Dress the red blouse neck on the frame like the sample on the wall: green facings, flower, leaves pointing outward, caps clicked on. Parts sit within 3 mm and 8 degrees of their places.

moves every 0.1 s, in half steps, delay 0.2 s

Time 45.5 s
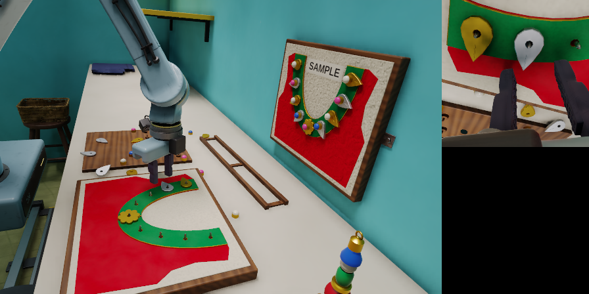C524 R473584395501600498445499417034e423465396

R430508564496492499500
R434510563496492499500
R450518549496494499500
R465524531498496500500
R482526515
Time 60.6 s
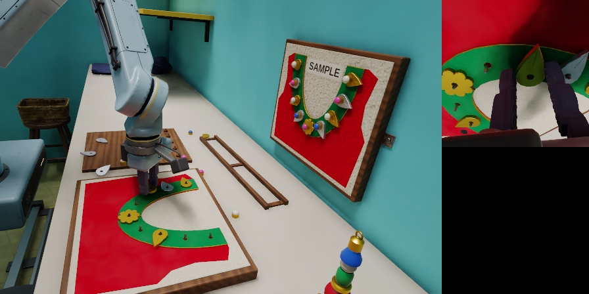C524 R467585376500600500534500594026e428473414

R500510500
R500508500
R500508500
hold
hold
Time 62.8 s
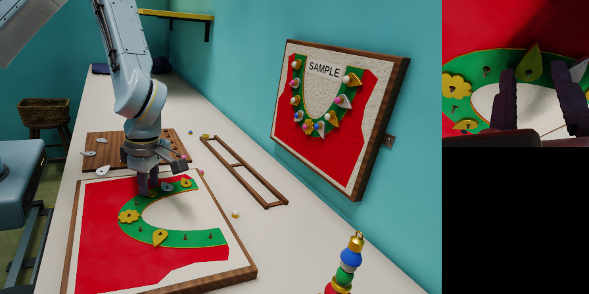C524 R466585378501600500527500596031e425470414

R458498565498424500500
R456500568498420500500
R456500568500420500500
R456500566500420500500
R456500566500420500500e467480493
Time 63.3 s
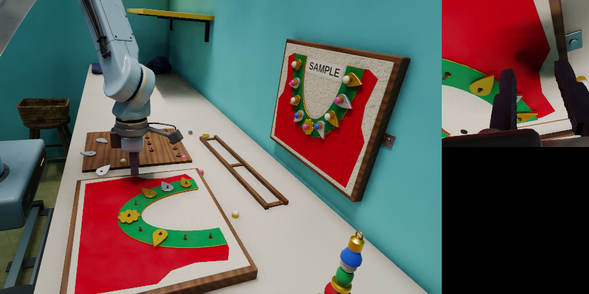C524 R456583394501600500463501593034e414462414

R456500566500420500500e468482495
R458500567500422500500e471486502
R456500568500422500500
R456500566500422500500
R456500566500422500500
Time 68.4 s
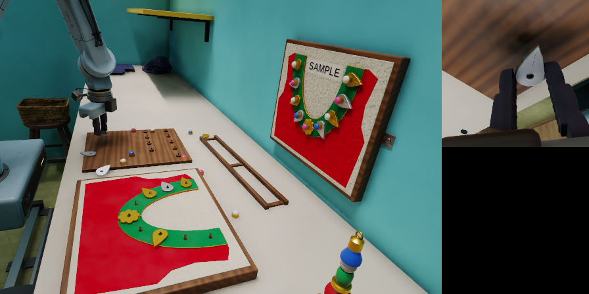C524 R418585452500600500478500403026e396458424

R553500403498542500500
R553500401498542500500
R555500403500540500500
R555502403500542500500e534502446
R555502403498542500500e534504448
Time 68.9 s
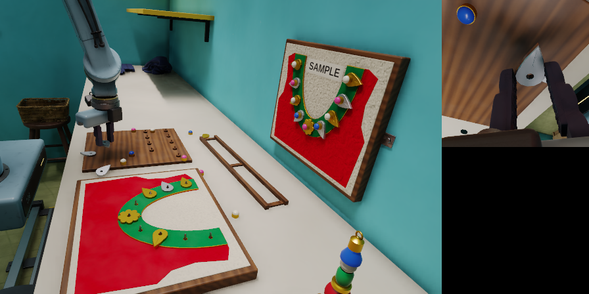C524 R432584427500600500444500417026e404457411

R552500405498540500500
R553500403500542500500
R553500401500542500500
R555500403498542500500
R555500403498542500500
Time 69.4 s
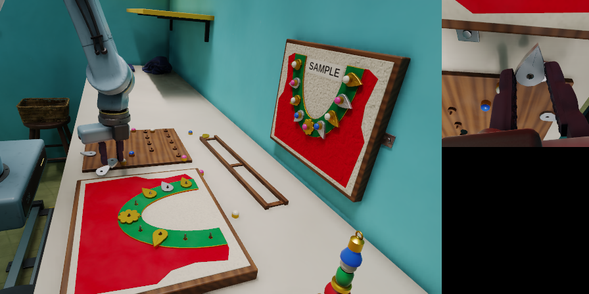C524 R446584400499600500417499445026e413458397

R554502405500540500500
R555500403500542500500
R555500401500542500500
R552500405500540500500
R550500406498540500500
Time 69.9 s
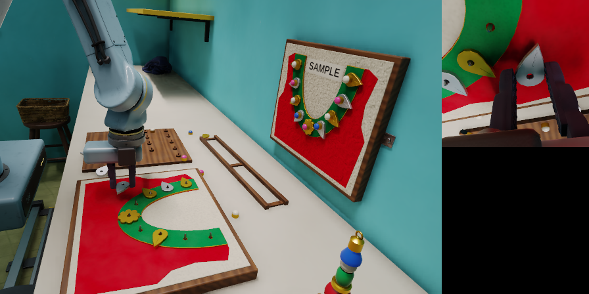C524 R461584374499600500402499481026e422463386

R547500414498538500500
R536500437500528498500
R524500459500516498500
R511500479500508500500
hold
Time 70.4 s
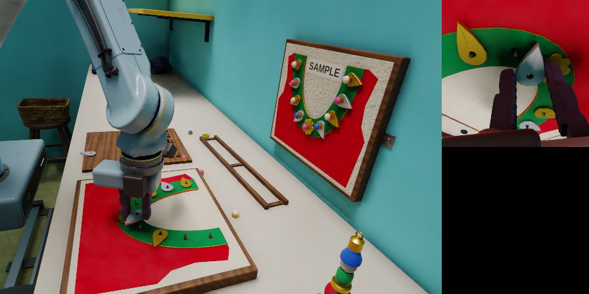C524 R473584352499600500401499513026e429469379

hold
hold
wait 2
R500502500
R500504500
R500508500
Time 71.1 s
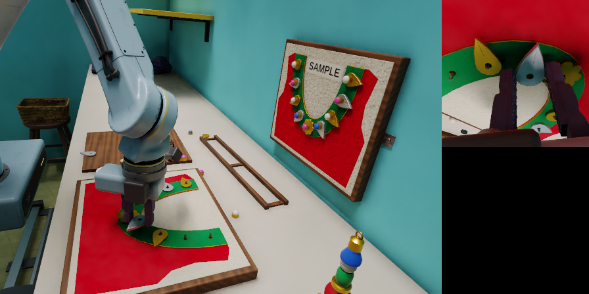C524 R474584351499600499401499515026e430469379

R500510500
R500510500
R500510500
R500510500
R500510500
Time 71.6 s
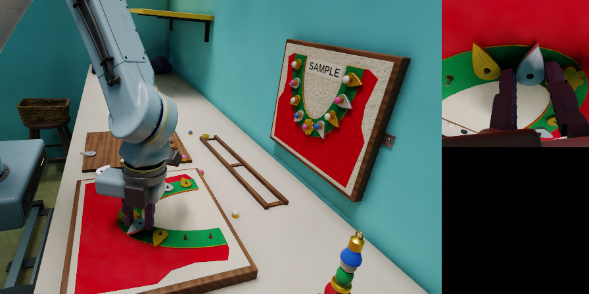C524 R474587351499600499401499515026e431471378

R500508500
R500508500
hold
hold
hold
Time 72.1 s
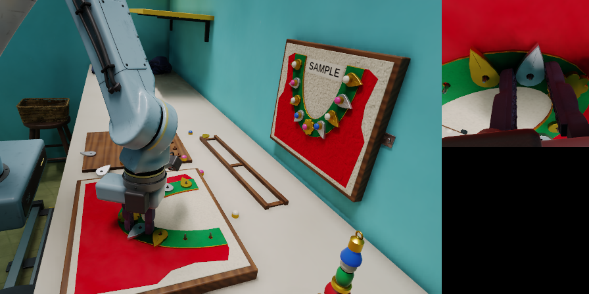C524 R474589350499600499401499515026e432472378

R500500500500500500510
R500500500500500500505
hold
hold
hold
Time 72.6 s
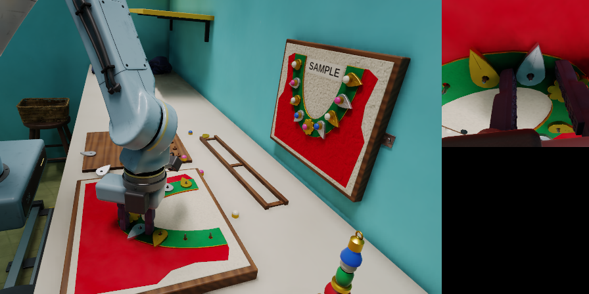C524 R474589350499600499401499515031e432472378

hold
R500494500
R500486502
R492478513500494500503
R482474528502488502500
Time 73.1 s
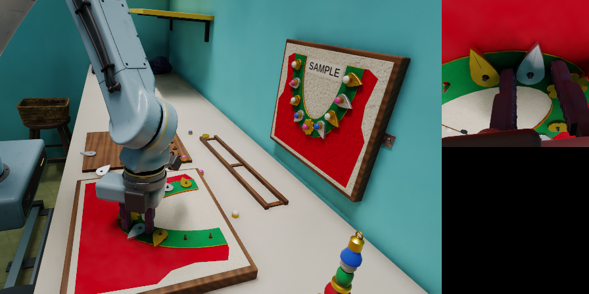C524 R474587351499600500401499515031e431471378

R466478550503478507500
R454486568505468509500
R444494581505462509500
R439498586507460509500
R439500588509460509500
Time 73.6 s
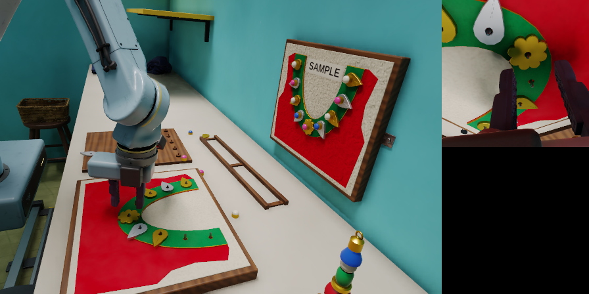C524 R464583365493600502401494491034e423464384

R439502588509460509500
R436500590511460510500e475484517
R439500588511460508500e476486513
R439500586511460508500
R438500590513460508500
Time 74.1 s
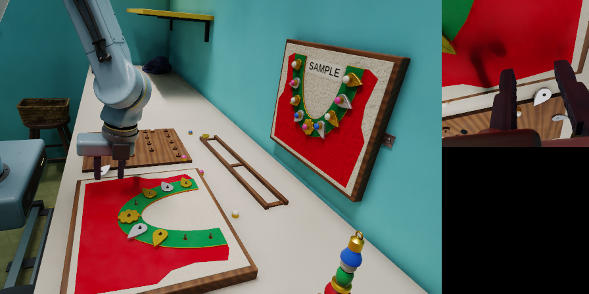C524 R447583389484599506412488455034e416460390

R439498588513462508500
R439498586513462508500
R438500590515460506500
R441500586517462507500
R441500584517462507500
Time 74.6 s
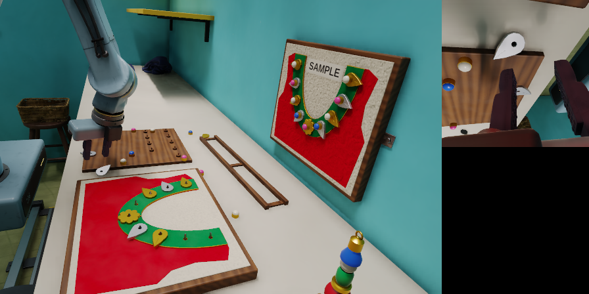C524 R430583413474596510435491424034e412458396

R444504581515464506500
R456512566514472504500
R466520550512480504500
R482522528506488501500
R495518509502496500500
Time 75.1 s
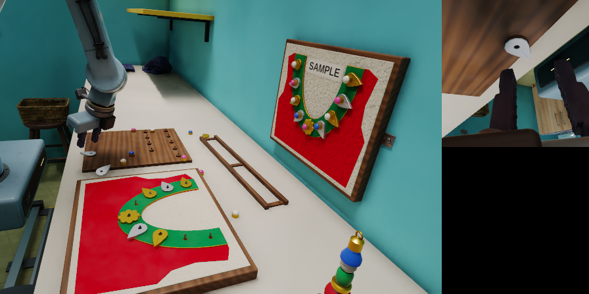C524 R417585432466593514460499408034e415460402

R500510502
R500504500
hold
hold
R502512500
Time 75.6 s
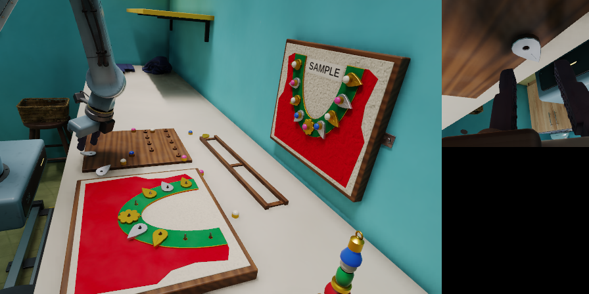C524 R416587434466593514462500408034e418462403

R504522503
R504524503
R500520500
R500512498
hold
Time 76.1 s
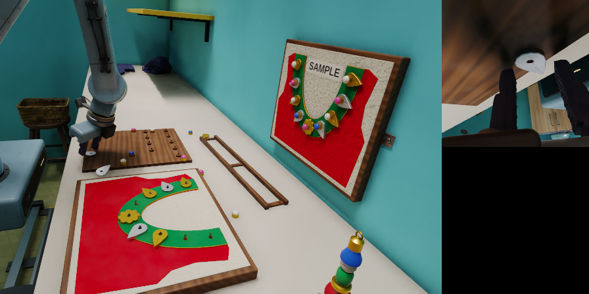C524 R416592434466593514462500408034e423466405

R500500500
R500500500500500500487
hold
hold
hold
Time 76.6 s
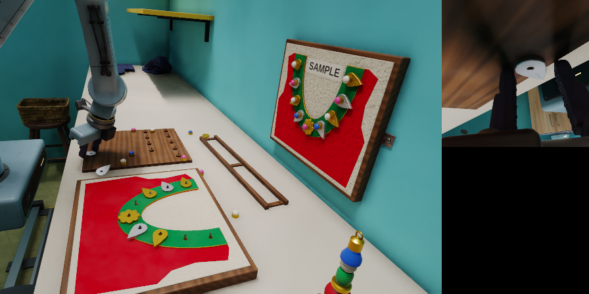C524 R416593434466593514462500408026e423466405

hold
hold
R500500500500500500490
hold
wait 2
R500492500
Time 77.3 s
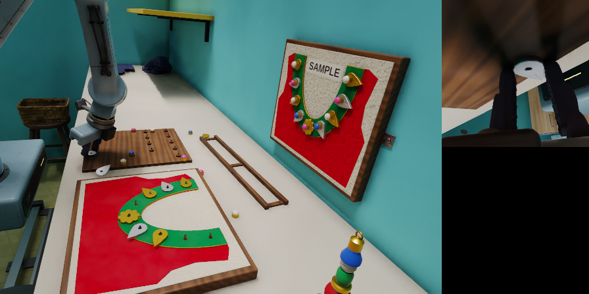C524 R416593434466593514462500408025e423466405

R500482500
R505466493
R513458482500502500500
R530464460500506500500
R549478439500508500500
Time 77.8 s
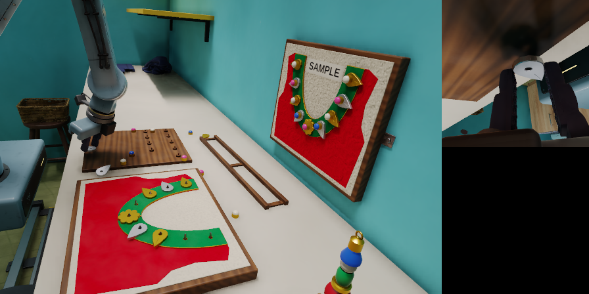C524 R417586432466593514461500408025e417461402

R566490423500512500500
R569498415498512500500
R572502411498512500500e522510447
R572502411500514500500
R572500411500514500500
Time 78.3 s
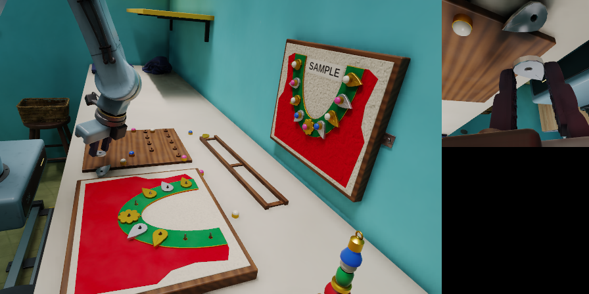C524 R434583412467593517452500412025e418461389

R574500410498514500500
R572500411498514500500
R572500411498512500500
R569500415500512500500
R562502422500512500500
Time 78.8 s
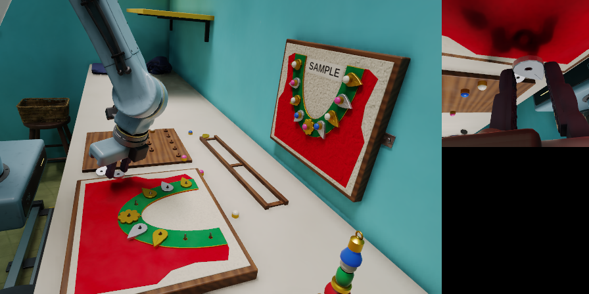C524 R454583387470593521441499419025e425466377

R547502440500510500500
R530504464
R514502484
hold
hold
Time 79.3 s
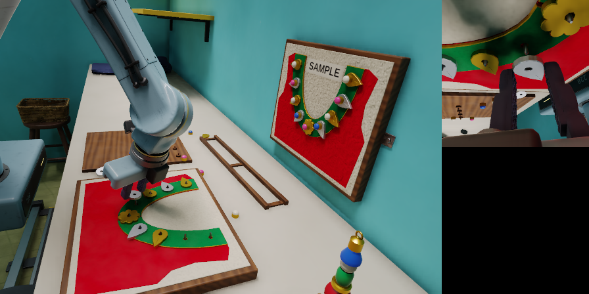C524 R465584373471593523436499423025e430471370

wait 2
R500502502500502500500
R500506502
R500510500
R500512500
R500512500
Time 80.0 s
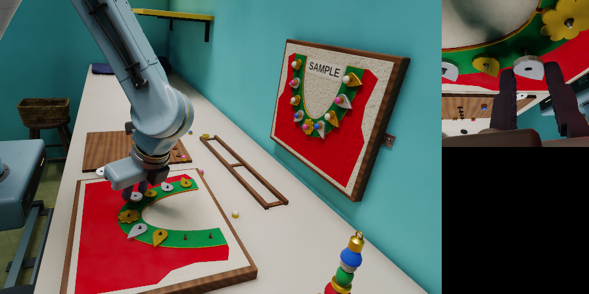C524 R465585374471593523435499424025e430471370

R500510500
R500510500
R500508500
hold
hold
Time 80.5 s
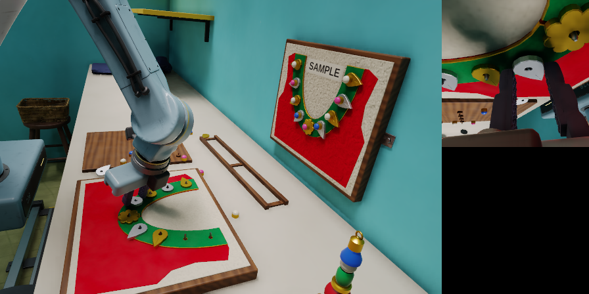C524 R465588374471593523435499424025e432473369

hold
R500500500500500500510
R500500500500500500505
hold
hold
hold
